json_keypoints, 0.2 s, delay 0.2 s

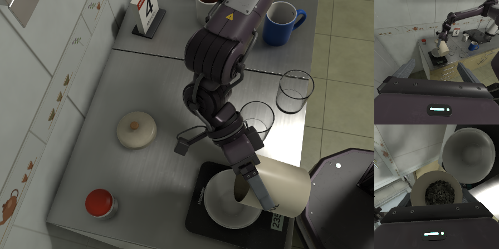R 412 -337 158, 20 75 -63, -43 -51 -75, 96. L 437 50 411, 4 -90 -43, -100 -3 -2, 110. Camera 592 -302 813, -27 -31 -91, -65 76 -7
{"right": {"points": [388.5, -427.9, 233.5, 437.3, -308.1, 201.6, 387.6, -366.8, 115.1]}, "left": {"points": [432.4, 158.3, 462.6, 372.0, 47.9, 409.9, 501.9, 51.8, 413.0]}}

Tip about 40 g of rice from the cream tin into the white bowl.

{"right": {"points": [404.1, -416.8, 204.7, 442.9, -293.1, 185.1, 392.1, -335.5, 102.6]}, "left": {"points": [431.8, 158.4, 462.5, 371.4, 47.9, 409.9, 501.3, 51.8, 413.1]}}
